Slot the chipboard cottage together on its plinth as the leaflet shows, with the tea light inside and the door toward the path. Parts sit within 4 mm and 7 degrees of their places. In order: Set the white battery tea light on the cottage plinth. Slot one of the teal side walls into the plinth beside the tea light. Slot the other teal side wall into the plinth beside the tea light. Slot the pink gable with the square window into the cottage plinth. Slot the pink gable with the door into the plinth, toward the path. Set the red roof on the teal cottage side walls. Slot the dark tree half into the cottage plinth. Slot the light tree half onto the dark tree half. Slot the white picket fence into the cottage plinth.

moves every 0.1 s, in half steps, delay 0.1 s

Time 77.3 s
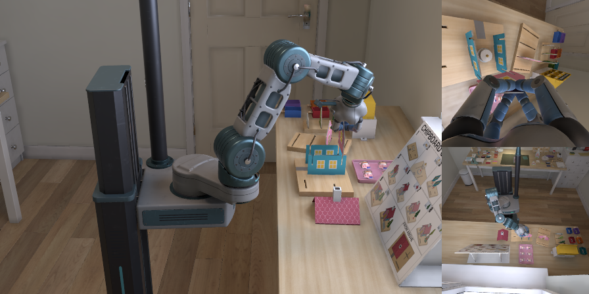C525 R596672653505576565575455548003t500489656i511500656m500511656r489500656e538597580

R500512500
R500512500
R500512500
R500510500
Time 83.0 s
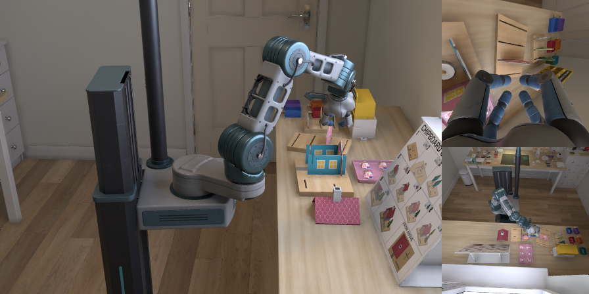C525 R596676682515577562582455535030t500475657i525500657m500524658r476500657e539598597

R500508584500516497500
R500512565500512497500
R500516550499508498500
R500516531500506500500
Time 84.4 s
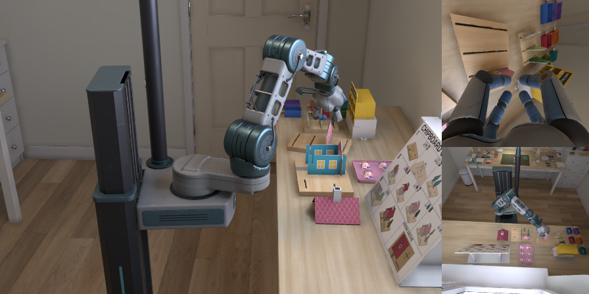C525 R596682705525576560586454523030t500475657i525500657m500524658r476500657e541601614

R500536500
R498544501
R500542500
R502532499
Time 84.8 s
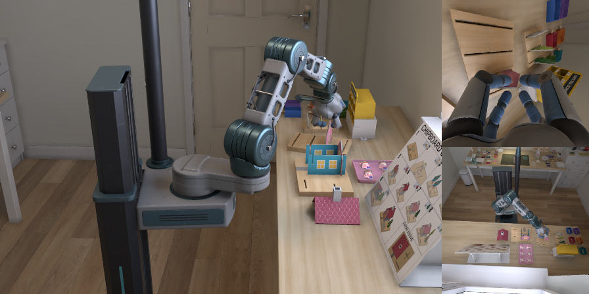C525 R596690705526577559586454523030t500475657i525500657m500524658r476500657e542603616

R500518497
R500510497
R500504500
hold
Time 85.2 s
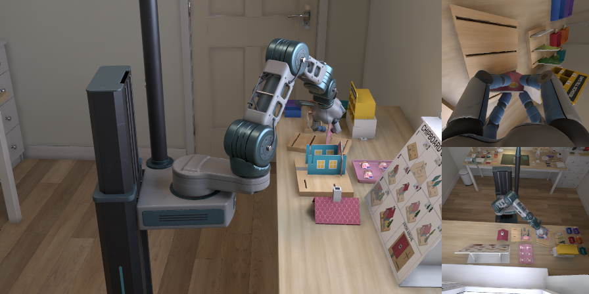C525 R596693705526576559585454523030t500475657i525500657m500524658r476500657e543605617

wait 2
Rt500505500i495500500m500495500r505500500
hold
Rt500505500i495500500m500495500r505500500
Rt500505500i495500500m500495500r505500500
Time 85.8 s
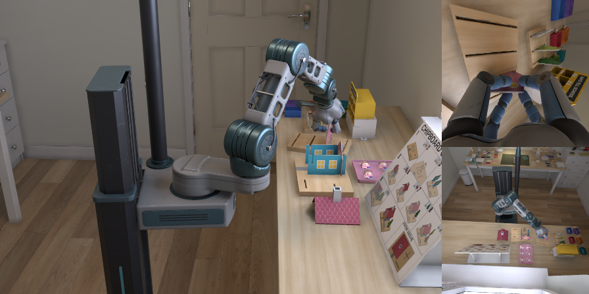C525 R596693705526576559585454523024t500479657i522500658m500521658r479500657e543605618

Rt500505500i495500500m500495500r505500500
Rt500505500i495500500m500495500r505500500
Rt500505500i495500500m500495500r505500500
Rt500505500i495500500m500495500r505500500
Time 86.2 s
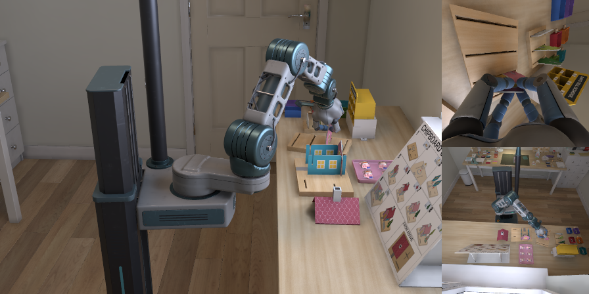C525 R596693705526576559585454523012t500485657i516500658m500516658r484500657e543605618

Rt500500499i495500500m500499500r503500500
Rt500505497i493500496m500492496r507500496
Rt500513492i480500487m500479487r520500487
Rt500521487i470500477m500468477r531500477
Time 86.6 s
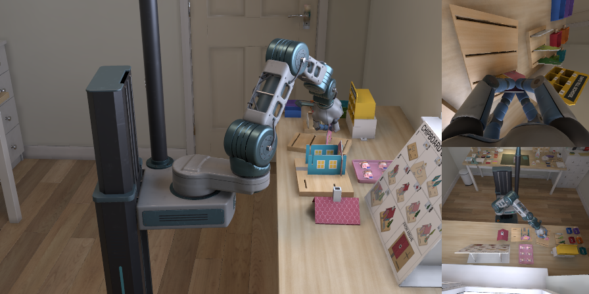C525 R596693705526576559585453523008t500487657i513500658m500514658r487500658e543605618

R500496500t500522486i468500476m500467475r532500476
R500490500i469500477m500468476r531500477
R500478500t500520488
R499464498
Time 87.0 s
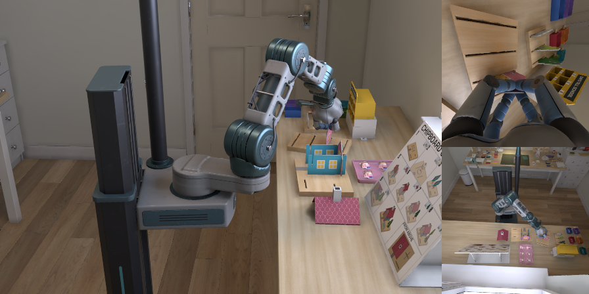C525 R596692705526577559585454523003t500489656i511500656m500511656r489500656e543604617

R496452493498498501500
R493440485
R486434468500494500500
R474436448501490502500
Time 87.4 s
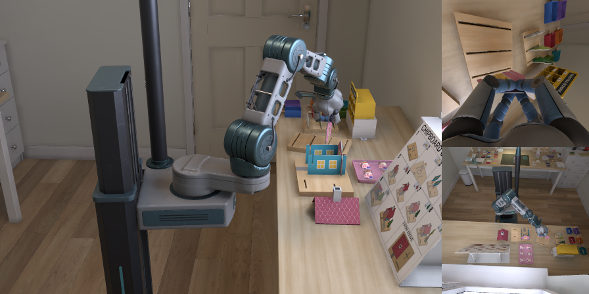C525 R596683703525577559585454524003t500489656i511500656m500511656r489500656e540601613

R467446431501488502500
R464458423500486500500
R461470417498484501500
R459480414500482503500
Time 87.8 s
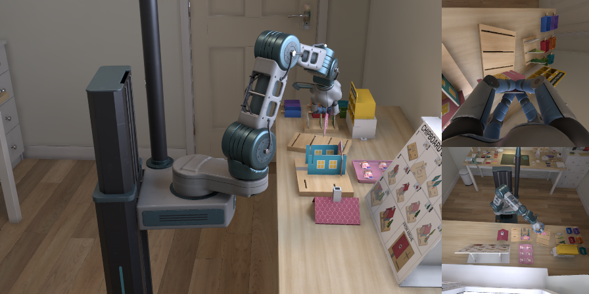C525 R589671690520576561583454530003t500489656i511500656m500511656r489500656e533595599

R459488411500482503500
R459490411498484501500
R459494417498484501500
R462498425500484503500
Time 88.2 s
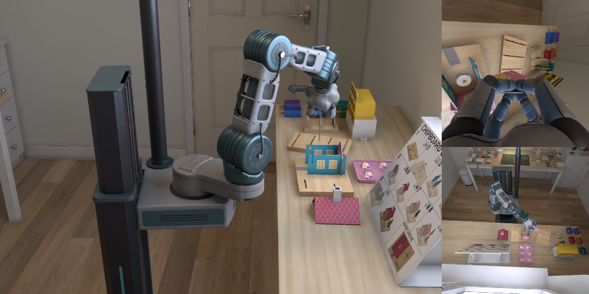C525 R580667672513577563579454540003t500489656i511500656m500511656r489500656e525591585

R470504434500488503500
R477510448500490503500
R483512465500492500500
R490514479
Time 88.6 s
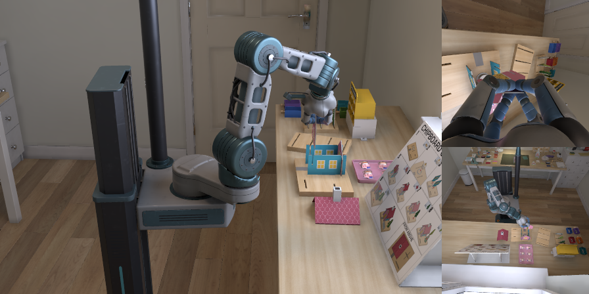C525 R574668658506577564576455547003t500489656i511500656m500511656r489500656e519590577

R494512490498498501500
R496508495
R499506498
hold
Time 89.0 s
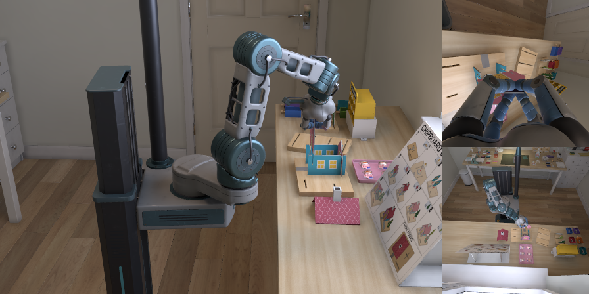C525 R572670655505577564575455549003t500489656i511500656m500511656r489500656e519590576

hold
hold
R500502500
R500504500502500499500
R500506500
